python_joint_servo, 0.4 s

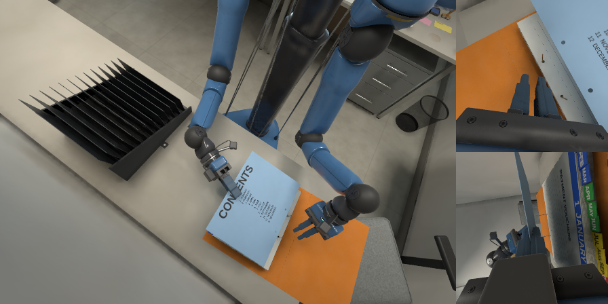R joints -30 21 84 68 -57 21, 527 246 116, 14 98 -16, 5 -17 -98, 4. L joints 47 13 119 27 -108 123, 462 480 85, 55 -5 -84, -36 -92 -18, 13. Torso joints 607. Base. Camera 681 260 760, -34 -19 -92, -69 71 11
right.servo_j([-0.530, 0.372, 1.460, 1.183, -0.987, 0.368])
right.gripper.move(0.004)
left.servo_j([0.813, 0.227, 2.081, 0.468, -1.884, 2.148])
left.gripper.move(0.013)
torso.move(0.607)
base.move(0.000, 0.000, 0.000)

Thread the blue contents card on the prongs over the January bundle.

right.servo_j([-0.550, 0.371, 1.402, 1.252, -0.935, 0.304])
right.gripper.move(0.000)
left.servo_j([0.816, 0.218, 2.087, 0.431, -1.876, 2.142])
